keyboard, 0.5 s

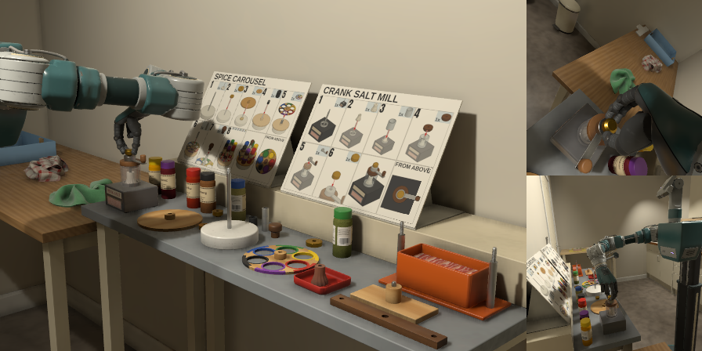R -376 405 1931, 0 100 -1, -82 1 57, 17, tips 14 27 124, 24 59 125, 7 60 125, -10 40 61, -21 40 54. Camera 569, 0 24 97, 100 0 0

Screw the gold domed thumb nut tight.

> d2 w1 e29 x16 thumb 1 5 -2 index -1 -3 -1 middle 0 -2 -1 ring 0 1 -3 little -1 1 -3
